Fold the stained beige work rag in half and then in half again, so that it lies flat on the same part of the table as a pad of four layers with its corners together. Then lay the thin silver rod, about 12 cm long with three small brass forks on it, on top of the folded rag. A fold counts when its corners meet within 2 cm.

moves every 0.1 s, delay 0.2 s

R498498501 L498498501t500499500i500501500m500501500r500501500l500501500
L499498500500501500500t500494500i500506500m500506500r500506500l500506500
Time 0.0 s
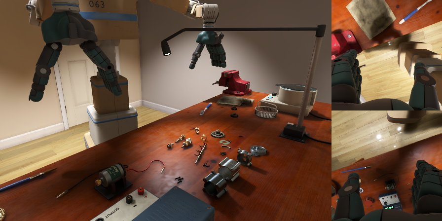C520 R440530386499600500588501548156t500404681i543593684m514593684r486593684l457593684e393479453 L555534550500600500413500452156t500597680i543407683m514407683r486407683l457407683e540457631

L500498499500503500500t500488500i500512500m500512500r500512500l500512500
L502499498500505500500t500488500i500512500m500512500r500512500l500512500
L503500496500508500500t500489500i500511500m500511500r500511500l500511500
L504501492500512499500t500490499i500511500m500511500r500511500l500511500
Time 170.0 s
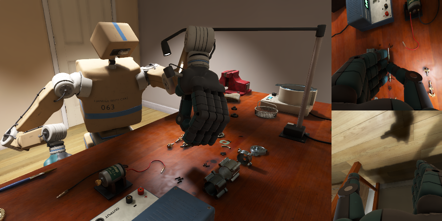C520 R396652424521590461588501548156t500404681i543593684m514593684r486593684l457593684e313618486 L518557374495586449437537569000t500512679i543491683m514491683r486491683l457491683e508542478

L497493492490513503500
L500495495490513504500
L503496498490512506500
L507498502491510509500
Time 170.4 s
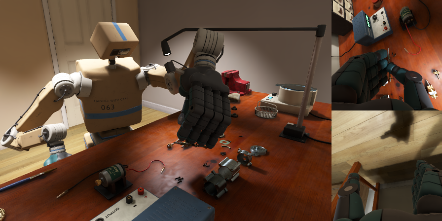C520 R396652424521590461588501548156t500404681i543593684m514593684r486593684l457593684e313618486 L516554368479576439453547575000t500512679i543491683m514491683r486491683l457491683e513543479

L512498508492508510500
L518498514493507511500
L523497521494506512500
L527496526496505511500t500498500m500501500r500503499
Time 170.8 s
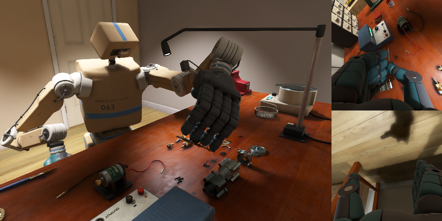C520 R396652424521590461588501548156t500404681i543593684m514593684r486593684l457593684e313618486 L520553369462566435457550575000t500512679i543491683m514491683r486491683l457491683e519546482

L529494530497504508500
L530491533497503506500
L531490534498503504500t500498499
L530489535499503501500i500502500l500502500
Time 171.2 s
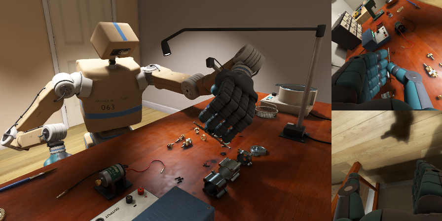C520 R396652424521590461588500548156t500404681i543593684m514593684r486593684l457593684e313617486 L534551382448554434455549575000t500512680i543491683m514491683r486491683l457491683e534553491

L528487536499502499500r500504499
L526486536499501497500
L525486536499500495500
L525486536499499493500t500497499
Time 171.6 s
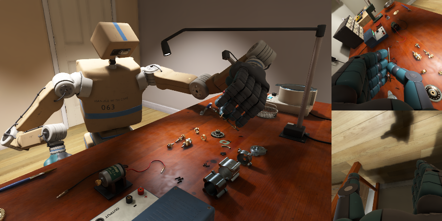C520 R396652424521590461588501548156t500404681i543593684m514593684r486593684l457593684e313617486 L545547395447553434457550575000t500512680i543492683m514492683r486492683l457492683e541553498

L524486537500499491500
L523486539501499490500
L522486540501497489500
L520487540501496489500
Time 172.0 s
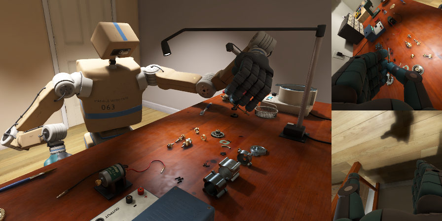C520 R396652424521590461588501548156t500404681i543593684m514593684r486593684l457593684e313617486 L556541411455559433462556574000t500512680i543492683m514492683r486492683l457492683e550555508

L518488541502495488500
L515489541502494487500
L512492540503493486500
L510495540503492486500
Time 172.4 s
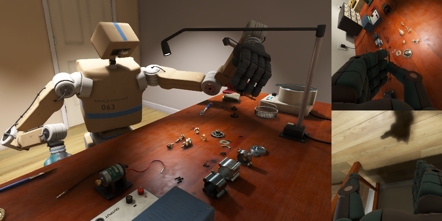C520 R396652424521590461588501548156t500404681i543593684m514593684r486593684l457593684e313617486 L565536431474568431468561572000t500512680i543492683m514492683r486492683l457492683e560554524

L507497539504491487500
L504499538504491488500
L501501533504491489500
L500502526503492492500
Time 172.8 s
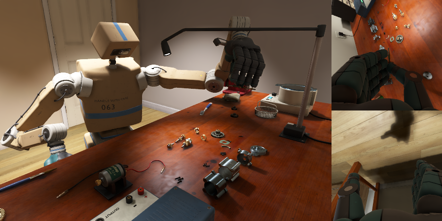C520 R396652424521590461588501548156t500404681i543593684m514593684r486593684l457593684e313617486 L569535448498574433472564571000t500512680i543492683m514492683r486492683l457492683e565554539

L499502519502495494500
L499501513502497496500
L499500507
L499499503501499500500
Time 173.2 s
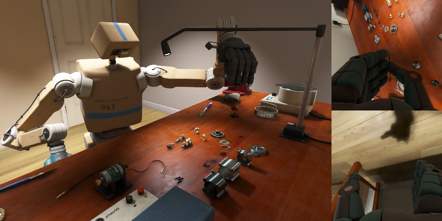C520 R396652424521590461588501548156t500404681i543593684m514593684r486593684l457593684e313618486 L569537457512576436472565571000t500512680i543492683m514492683r486492683l457492683e567553547

hold
hold
hold
R499497500 L499497501
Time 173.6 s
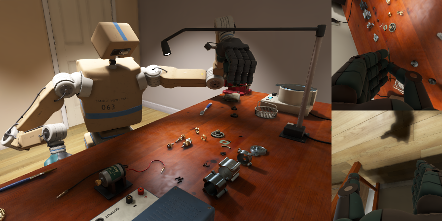C520 R396652424521590461588501548156t500404681i543593684m514593684r486593684l457593684e313618486 L569537457513576436471564571000t500512680i543492683m514492683r486492683l457492683e567553547

R499493500e504500500 L499493501e498499495
R499488500e506497502 L499487502e497494495
R499484500e508495504 L498483503e496490495
R499482500e509493505 L498481502499500499500e495488494
R499478500499500500500e509490504 L499477501e494485493
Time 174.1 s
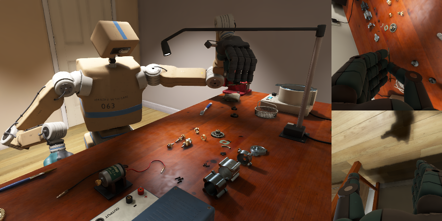C520 R396649424521590461588501548156t500404681i543593684m514593684r486593684l457593684e313616486 L569534457512576436471564571000t500512680i543492683m514492683r486492683l457492683e566551547

R499473500e506486499 L500473501e493482490
R499474500e507486499 L499474501e493482490
R499477500e509487502 L499476501e494483492
R499479500e510489504 L499479501e494484493
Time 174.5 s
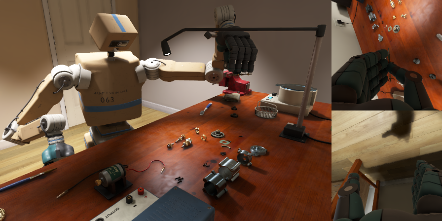C520 R396639424521589460588501548156t500404681i543593684m514593684r486593684l457593684e315610487 L569524458513575436472565570000t500512680i543492683m514492683r486492683l457492683e564543546

R499479500e510489504 L499479501e494484494
R500478501e509488503 L499478501e494483494
R499479501e509488503 L499479501e494484495
R499479500e509487503 L499479501e494483495
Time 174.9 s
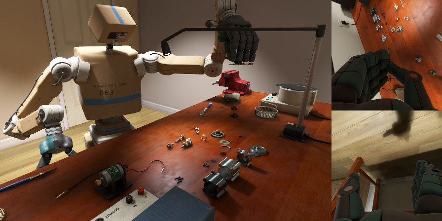C520 R396629423521589460588501548156t500404681i543593684m514593684r486593684l457593684e318601489 L569514458513576436472565571000t500512680i543492683m514492683r486492683l457492683e562532545

R499479500e509487504 L499478501e494483495
R499478501e509486503 L499478501e494482495
R499479501e509486503 L499479501e494483495
R499481500e509487503 L499481501e495484495
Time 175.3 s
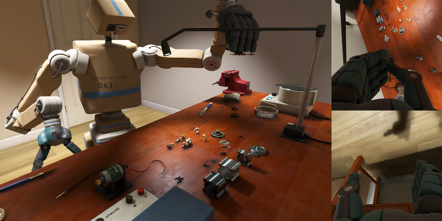C520 R396620423521589460588501548156t500404681i543593684m514593684r486593684l457593684e320594491 L569505458513575436472565571000t500512680i543492683m514492683r486492683l457492683e560523544

R499479500e508486501 L500480501m500499501e495483495
R499479500e508485502 L499479501e495482495
R499479501e509485502 L499478501e494482495
R499481501e509486503 L499480501e495483495
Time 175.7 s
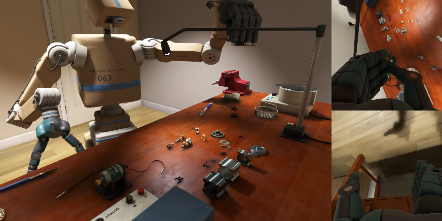C520 R396611423521589460588501548156t500404681i543593684m514593684r486593684l457593684e322587492 L569496458513576436471565571000t500512680i543492683m514492683r486492683l457492683e558515544

R500480500e508485502 L499480501500500500500e495483495
R499478501e507484500 L499479501e495482495
R499478501e507484500 L499479501e495482495
R499481501e508485502 L499481501e495483495
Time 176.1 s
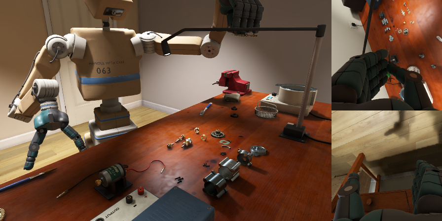C520 R396603423521589460588501548156t500404681i543593684m514593684r486593684l457593684e323580494 L569488458513576436471565571000t500512680i543492683m514492683r486492683l457492683e557506543

R499481500e508485501 L499480501e495482495
R499481500e507484501 L499481501500500500500e495483495
R499480501e507484500 L499480500e495482495
R499481501e507485501 L499481500e495483495
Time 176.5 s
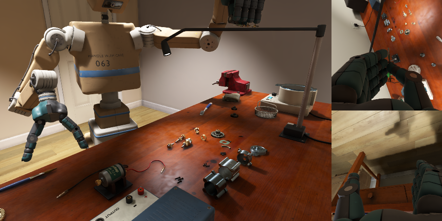C520 R396595424521589460588501548156t500404681i543593684m514593684r486593684l457593684e325574495 L569481458513576436471565571000t500512680i543492683m514492683r486492683l457492683e555500543

R499484501501500500500e509486503 L499484501e496485497
R499489501e509489505 L499489501e497489499
Re507495503 L499494501500500500500
hold
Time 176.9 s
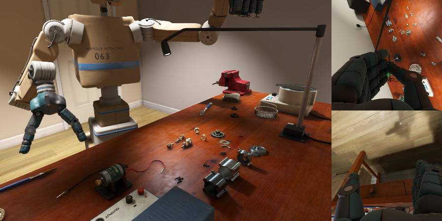C520 R396587424521590461588501548156t500404681i543593684m514593684r486593684l457593684e327566497 L569473457513576436471564571000t500512680i543492683m514492683r486492683l457492683e554491544

hold
hold
hold
hold
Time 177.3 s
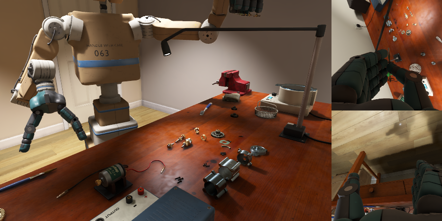C520 R396587424521590461588501548156t500404681i543593684m514593684r486593684l457593684e327566498 L569473457512576436471564571000t500512680i543492683m514492683r486492683l457492683e554491544

L500501504500500500500
L501505507501500501500
L503512513502500501500
L504518519504499501500
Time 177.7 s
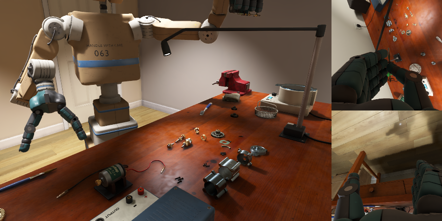C520 R396587424521590461588501548156t500404681i543593684m514593684r486593684l457593684e327566497 L569473458513576436471564571000t500512680i543492683m514492683r486492683l457492683e554491544

L506525525505499502500
L507531530505499502500
L508534533506499503500
L508535533507499503500
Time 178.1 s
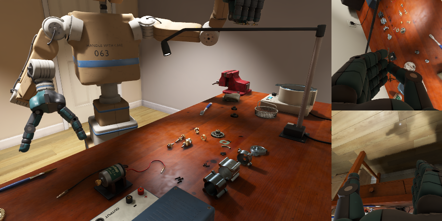C520 R396587424521590461588501548156t500404681i543593684m514593684r486593684l457593684e327565497 L572484467511580441469559575000t500512680i543492683m514492683r486492683l457492683e558496558

L508535532507499503500
L508535532506499503500
L508534533506499503500
L508534534507499503500
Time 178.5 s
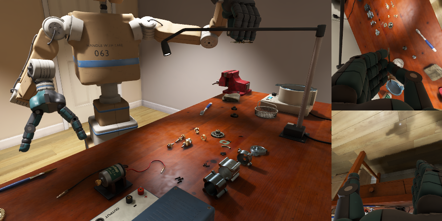C520 R396587424521590461588501548156t500404681i543593684m514593684r486593684l457593684e327565497 L576501481509586450465550579000t500512680i543492683m514492683r486492683l457492683e560499578

L508534533507499502500
L507535533507499502500
L507535533506499503500
L508535533506499503500
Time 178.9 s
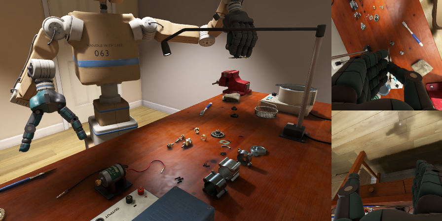C520 R396587424521590461588501548156t500404681i543593684m514593684r486593684l457593684e327565497 L580517495506591459462540583000t500512680i543492683m514492683r486492683l457492683e558496596

L508534533507499502500
L507535533507499502500
L507534531506499502500
L506532529506499503500
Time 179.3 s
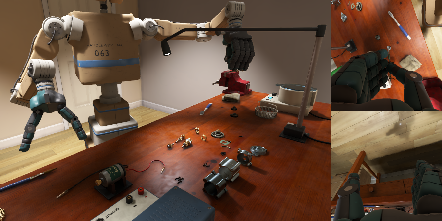C520 R396587424521590461588501548156t500404681i543593684m514593684r486593684l457593684e327565497 L584534509503595468460531586000t500512680i543492683m514492683r486492683l457492683e555491608

L505530525507499503500
L504527520507499502500
L502522514506499501500
L501515509504500501500
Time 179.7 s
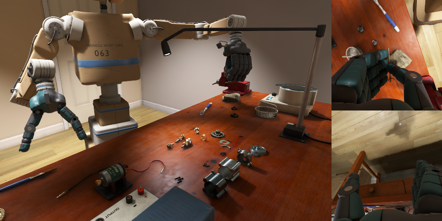C520 R396587424521590461588501548156t500404681i543593684m514593684r486593684l457593684e327565497 L586548520499597476458522588000t500512680i543492683m514492683r486492683l457492683e554493612

L500509506503500501500
L499505504502500501500
hold
hold
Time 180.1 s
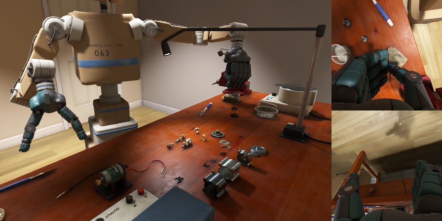C520 R396587424521590461588501548156t500404681i543593684m514593684r486593684l457593684e327565497 L588556524497598482457515589000t500512680i543492683m514492683r486492683l457492683e553500610

hold
L499501501
L499505501
L498507502500500499500
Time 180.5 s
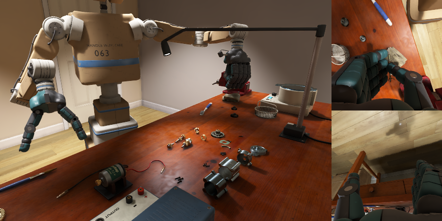C520 R396587424521590461588501548156t500404681i543593684m514593684r486593684l457593684e327565497 L588557525496598483457514589000t500512680i543492683m514492683r486492683l457492683e553501610

L498508502
L498509501
L499510500
L499509500
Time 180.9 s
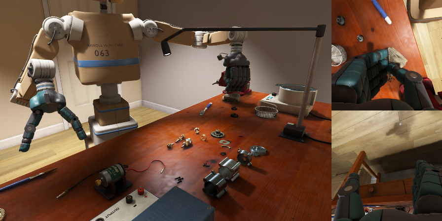C520 R396587424521590461588501548156t500404681i543593684m514593684r486593684l457593684e327565497 L588562525497598483457514589000t500512680i543492683m514492683r486492683l457492683e553505610

L499505501
L498502501
L498500501
hold
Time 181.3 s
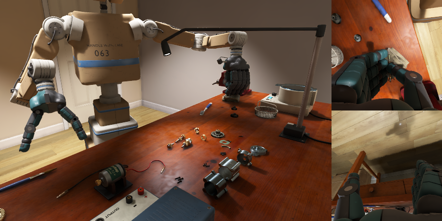C520 R396587424521590461588501548156t500404681i543593684m514593684r486593684l457593684e327565497 L588566525497598483457514589000t500512680i543492683m514492683r486492683l457492683e552508610

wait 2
Lt500498500i500501500r500502499l500501500
Lt500501500i500501500m500501500r500501500l500501500
Li500499500m500499500r500499500l500499500
Lt500502500i500498500m500498500r500498500l500498500
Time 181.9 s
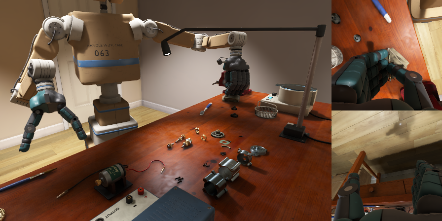C520 R396587424521590461588501548156t500404681i543593684m514593684r486593684l457593684e327565497 L588566525497598483457514589000t500512680i543492683m514492683r486492683l457492683e552508610

Lt500502500i500497500m500497500r500497500l500497500
Lt500503500i500496500m500496500r500496500l500496500
Lt500510500i500491500m500490500r500491500l500491500
Lt500513500i500491500r500491500l500491500
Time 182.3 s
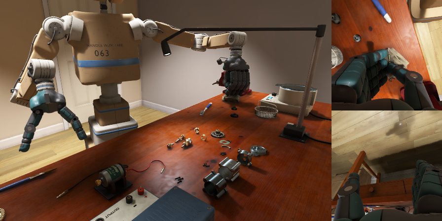C520 R396587424521590461588501548156t500404681i543593684m514593684r486593684l457593684e327565497 L588566525497598483457514589000t500514680i543490683m514490683r486490683l457490683e552508610

Lt500513500
Lt500511499i500496500m500496500r500496500l500496500
hold
Lt500504500
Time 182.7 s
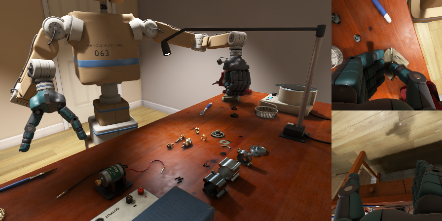C520 R396587424521590461588501548156t500404681i543593684m514593684r486593684l457593684e327565497 L588566525497598483457514589018t500525680i543481683m514481683r486481683l457481683e552508610

hold
Lt500500501
Lt500498500
Lt500497500
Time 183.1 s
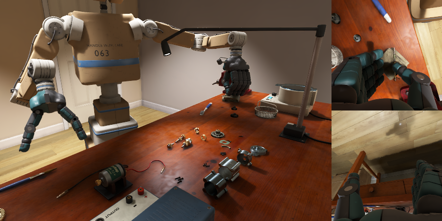C520 R396587424521590461588501548156t500404681i543593684m514593684r486593684l457593684e327565497 L588566525497598483457514589024t500530680i543480683m514480683r486480683l457480683e552508610

Lt500496500
Lt500496500
Lt500496500
Lt500496500
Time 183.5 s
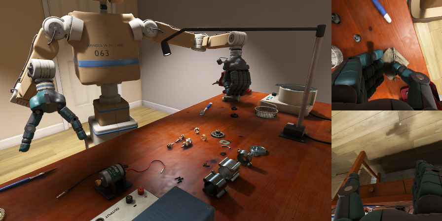C520 R396587424521590461588501548156t500404681i543593684m514593684r486593684l457593684e327565497 L588566525497598483457514589023t500528680i543480683m514480683r486480683l457480683e552508610

hold
Lt500497500
hold
hold
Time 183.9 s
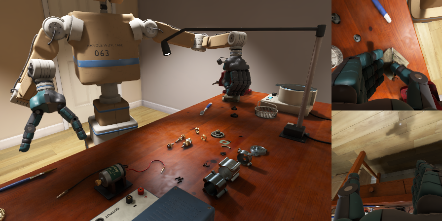C520 R396587424521590461588501548156t500404681i543593684m514593684r486593684l457593684e327565497 L588566525497598483457514589018t500524680i543480683m514480683r486480683l457480683e552508610

hold
Lt500500501
hold
L499497499500500498500t500501501
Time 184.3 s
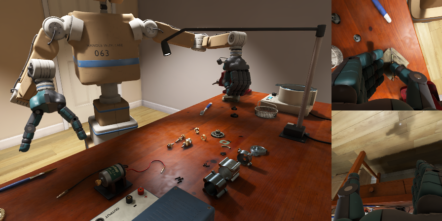C520 R396587424521590461588501548156t500404681i543593684m514593684r486593684l457593684e327565497 L588566525497598483457514589017t500523680i543480683m514480683r486480683l457480683e552508610

L500497498500499496500t500501500
L501496496499499494500
L500496495499499492500
L500495495499498490500
